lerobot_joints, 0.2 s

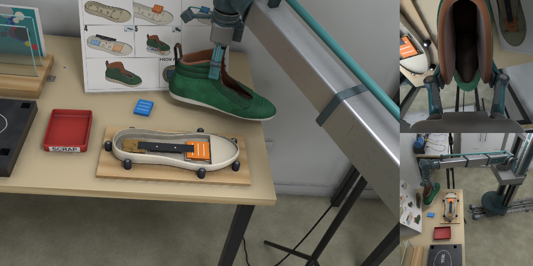R joints -21 102 230 239 0 -102 -45, 901 324 953, 0 0 -100, 91 -41 0, 63. Torso joints 502. Camera 117 595 1509, 68 -22 -69, -20 -97 12
{"j1.pos": -20.8, "j2.pos": 101.7, "j3.pos": 229.8, "j4.pos": 239.2, "j5.pos": 0.2, "j6.pos": -101.6, "j7.pos": -45.2, "grip.pos": 65, "t1.pos": 502.2}

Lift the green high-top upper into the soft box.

{"j1.pos": -20.7, "j2.pos": 99.9, "j3.pos": 228.0, "j4.pos": 237.3, "j5.pos": -0.3, "j6.pos": -99.9, "j7.pos": -43.8, "grip.pos": 56, "t1.pos": 502.3}
